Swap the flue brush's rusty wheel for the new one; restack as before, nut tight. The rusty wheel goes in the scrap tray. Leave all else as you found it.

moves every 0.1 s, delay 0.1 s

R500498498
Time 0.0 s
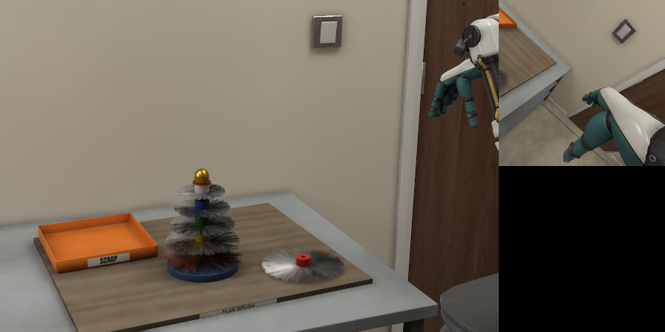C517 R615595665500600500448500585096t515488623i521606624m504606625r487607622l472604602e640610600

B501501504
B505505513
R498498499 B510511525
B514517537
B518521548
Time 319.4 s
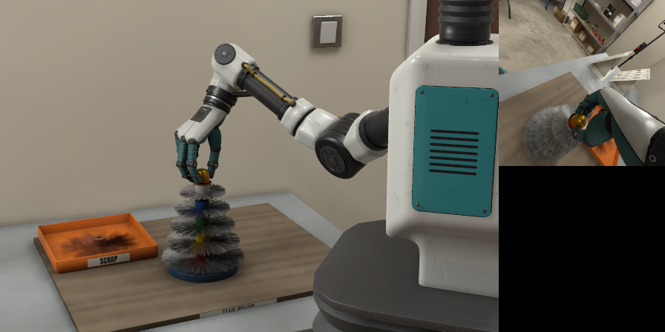C517 R480618629501600500426501433025t515526625i524565625m507565626r490540566l479539559e550593597

R502498499501552501500t501516496i499493498m499492497l501500497
R501498498500554501500t500516496i499492498m500491497r500500497
R500498498500554501500t501517495i499491498m500490496r500500497l501501498
R500498498500555500500t501519494i498490497m500489495l500500498
R500498498500555500500t502520494r500500497l500500498
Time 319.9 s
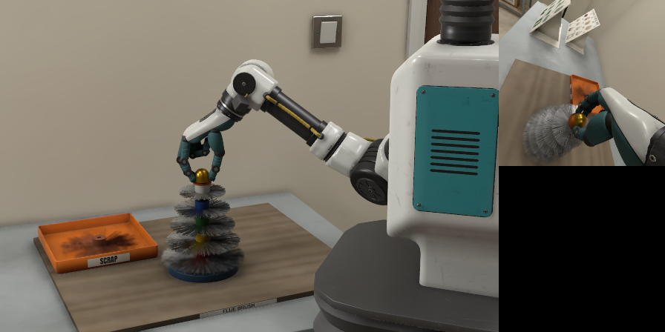C517 R480618630500600500401500515022t514528624i524565625m506565626r491540561l479540555e566604594

R500498499500556500500m499489496l500500498
R500498499501555500500r499500497l500501498
R500498499501555499500
R500498499500555499500
R500498499500555499500r500501499l500501498
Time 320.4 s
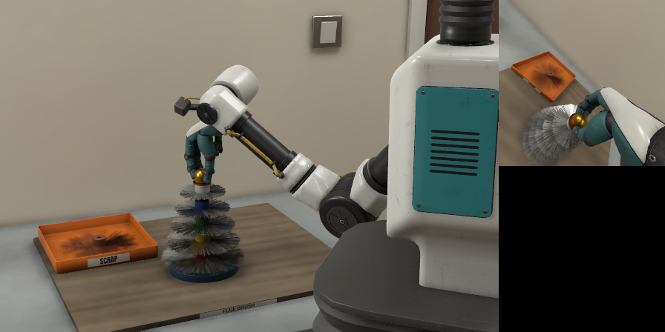C517 R480618629500600500456500590021t514528624i524564625m506564625r490540558l478540553e550614575

R500498499500555499500
R500497499500552499500
R500497499501534499500r500502499
R500497499501514499500
R501497499
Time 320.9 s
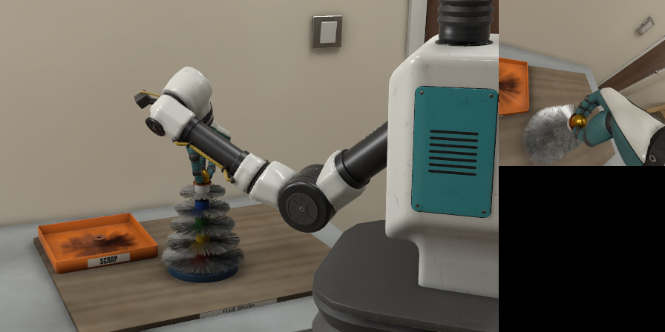C517 R480618630500600501530499595021t513528624i523564625m505564626r490542556l478541551e532607566

hold
hold
R500497499499499500500t501511497i499496499m500495498
R500497499499496500500t499500500i500499500m500499500
R501497499499491500500t500498500i500502500m500502500
R501498498500483499500t500496500i500504500m500504500
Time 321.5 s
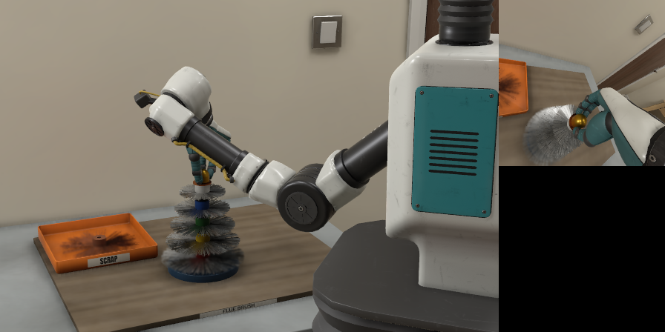C517 R480618630500600500530500595023t513527625i523564625m505565626r490543556l478541551e532607566

R501499498500469499500i500505500m500505500
R500499498500456500500t500498500i500502500
R501498499500449500500i500501500r500499502l500499501
R501498499500447500500t501500500i500501500r500499504l500499503
R500498499500447500500m501500499r500497505l501498506
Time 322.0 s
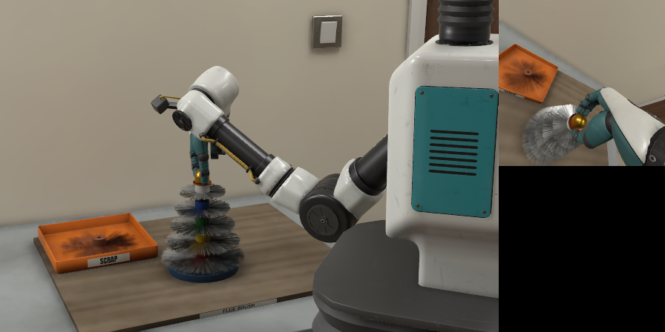C517 R480618630501600500473500596032t513523625i523569625m505570626r490542557l478541551e543613570

R500498498499446500500r500499506
R500498498499446500500t501501500l500500502
R500498498499447500500r500501503l500500502
R500498498499447500500r500500502
R501498498499447501500r500500502l501499502
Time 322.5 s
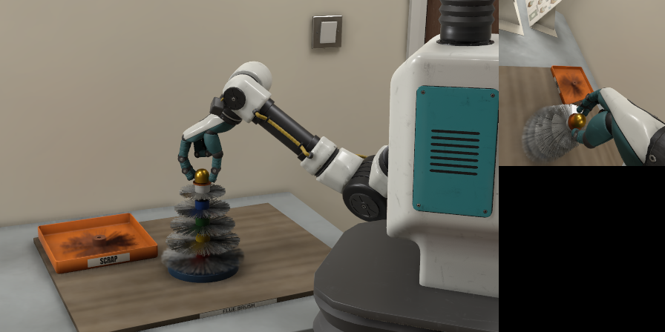C517 R480618630501600501407501536032t514523625i523570625m506570625r490541564l478539557e563609589

R501498499499447501500l500500502
R501498500499447500500
R500497500499447500500l500500501
R499497498499450500500
R500497497499467501500
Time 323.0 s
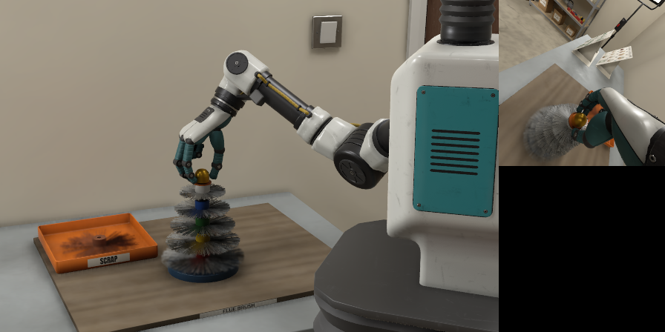C517 R480618630501600501415501447032t515524625i523570625m506570625r490541566l478539560e556596597

R501497497500486500500
R503498499500497500500
hold
hold
R500499499501502500500t500506499i500496500m500496500
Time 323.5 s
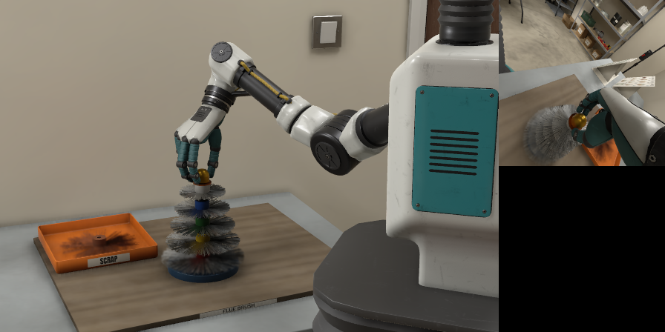C517 R480617630500600500434500425032t515524625i523570625m506570625r490541566l479539560e548591597

R500499498501503500500
R501498498500504500500t500505500i500496500m500496500
R501497498500504500500t501500500i500501500m500501500
R501498499500504500500t502513496i499495498m500495498r500500499l500500499
R500498498500506500500t503526491i499488496m499489495r500500497l501500497
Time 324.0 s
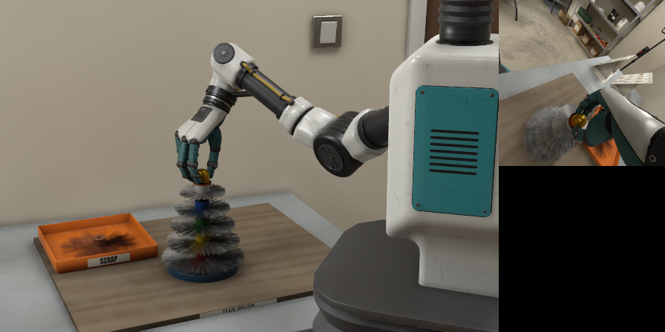C517 R480618630500600500431500428025t514526625i524567625m506567625r490541566l479539560e549592597

R500498498500516500500t504533486i498484495m499485494
R500498498500527500500r500500497l501501497
R501497498500533500500t505532487i498484495m500486495r500500497l501501497
R500497498500534501500i498484495r500500497
R500498498501534501500t505530488i498485495m499487494r500500497l500500498
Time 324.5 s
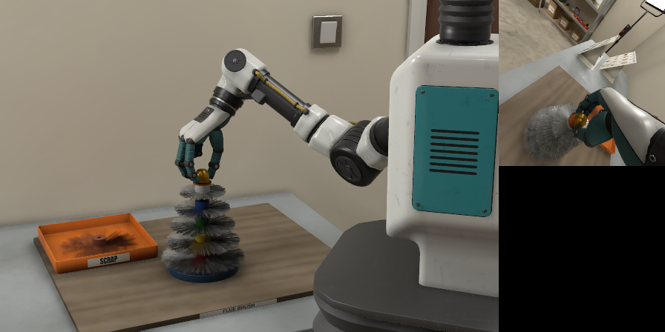C517 R481618630501600500411501454020t514530624i524565625m506565624r490541562l479540556e559597598

R500498498501535500500t505527490i497487496m499489495r500500497l500500498
R500498498500535500500t504524492i498489497m499491496l500500498
R500498498500534500500t504522493i498490497m500492497r499501498l500501498
R500498498500534500500t504521493i499491497m500493497
R500498498500534500500t504519494r500501499
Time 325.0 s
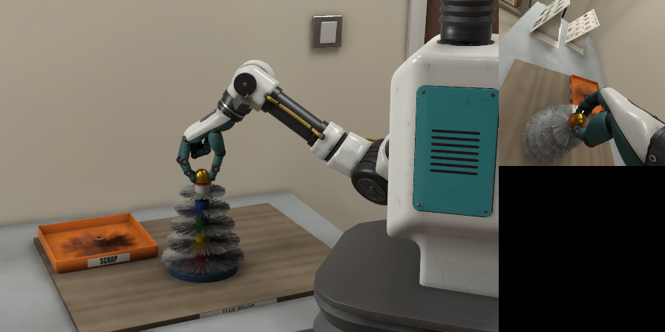C517 R481618630500600500401500512021t514529624i524565625m506564624r490541558l479540552e566605594

R499498499500535500500r500501499l500501499
R499498499500533500500
R500497498501522500500
Rt506522493r500501499
Rm499490497
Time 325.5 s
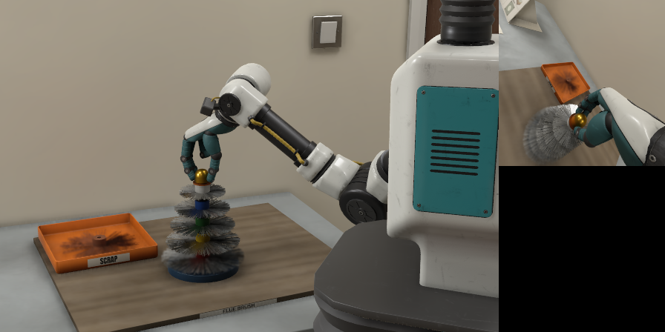C517 R480618629499600500421500561021t511529624i524564625m506565625r490542557l478542551e559612583

R500497500500500499500t508523492i498490497m499490496
hold
hold
R500497499500508500500t509522493
R500497499500516500500
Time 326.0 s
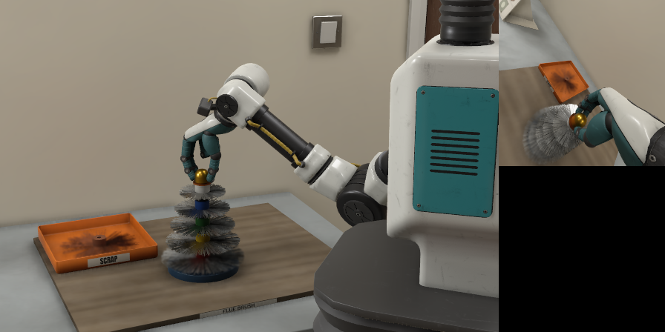C517 R480618629500600500421500562021t512529624i524564625m506565624r490543556l478542551e559613582

R500498499500520500500
R500498499500519500500
R500497500501513499500
R501497500501506499500i498492497
hold
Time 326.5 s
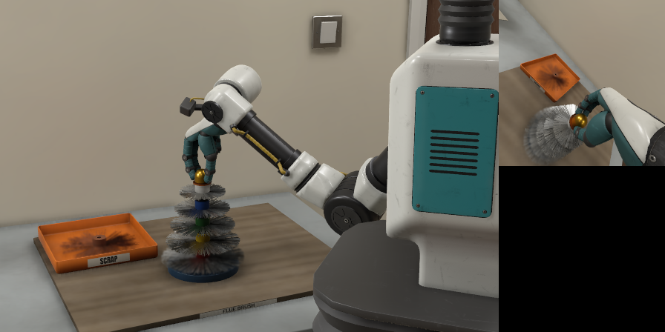C517 R480618629500600500441500580021t512528624i524563624m506565625r490543556l478542551e552614576

Rt509521493i498493498
hold
R501497500500500500500t505511497i499496499m500495498
R501497500500498500500t499500500i500499500m500499500
R501498500500494500500t499498500i500502500m500502500
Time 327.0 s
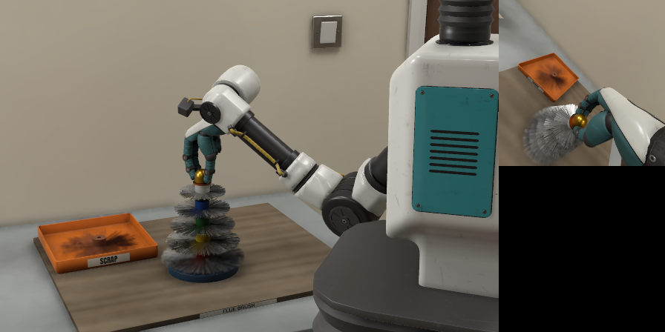C517 R480618629500600500441500581021t513528624i524563625m506566625r490543556l478542551e552614576

R501498500500489499500t500497500i500504500m500504500
R501498499500476499500m500504500
R501498499500460500500m500501500
R502498499500458500500
R502498499500474500500
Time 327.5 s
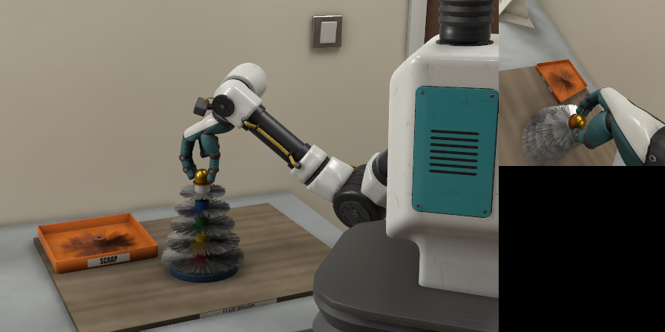C517 R480617630500600501419500558029t513524624i524567625m506569625r490543556l478542551e559612584

Rt501499500i500501500m500501500r500500503l500499504
hold
Ri500501500r500499503l500499503
Rt502505501i500497501m500496501r500498508l501498506
R501499498499501500500
